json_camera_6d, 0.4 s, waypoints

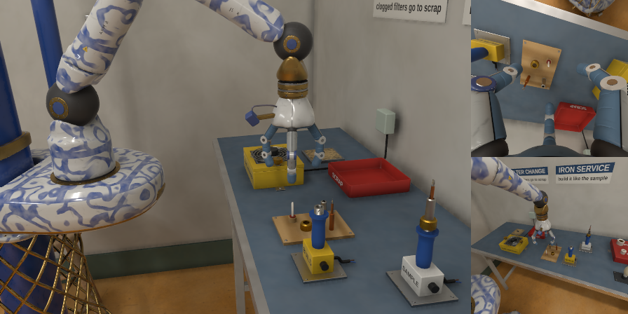R 119 18 885, 4 94 35, 15 -35 92, 96, tips 0 -56 147, 48 27 147, -48 28 147. Base. Camera 474, -5 -93 -35
{"arm": {"position": [0.119, 0.018, 0.885], "rotation": [-0.988, -0.013, 0.152, 0.147, -0.352, 0.924], "gripper": 0.096, "thumb": [0.000, -0.056, 0.147], "index": [0.048, 0.027, 0.147], "middle": [-0.048, 0.028, 0.147]}, "base": [0.000, 0.000, 0.000]}

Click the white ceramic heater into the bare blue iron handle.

{"arm": {"position": [0.121, 0.041, 0.892], "rotation": [-0.988, -0.012, 0.152, 0.147, -0.352, 0.924], "gripper": 0.071, "thumb": [0.000, -0.043, 0.147], "index": [0.037, 0.022, 0.147], "middle": [-0.037, 0.021, 0.147]}, "base": [0.000, 0.000, 0.000]}
